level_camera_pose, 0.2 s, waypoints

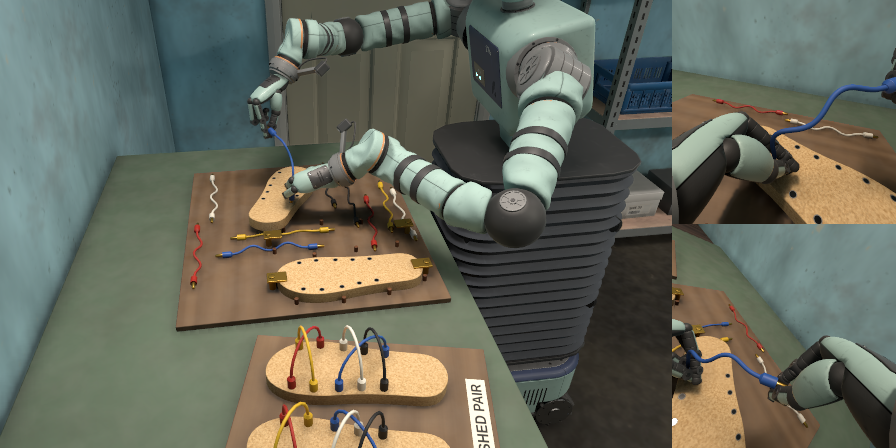R -141 484 1053, 2 97 -23, -83 -11 -54, 0, tips 12 35 105, 15 42 105, 6 36 57. L -96 571 976, -51 63 59, 76 0 65, 0, tips 7 -42 102, 15 -37 103, 5 -37 59. Base. Camera 632, 0 56 83, 100 0 0
R465621513502597477417489446000t500500500i500500500m500500500 L476643494449563559576500565000t500500500i500500500m500500500 B500500500

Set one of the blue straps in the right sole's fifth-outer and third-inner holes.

Rt501510497i501490496m500500498 Lt508489494i502509494m500500499
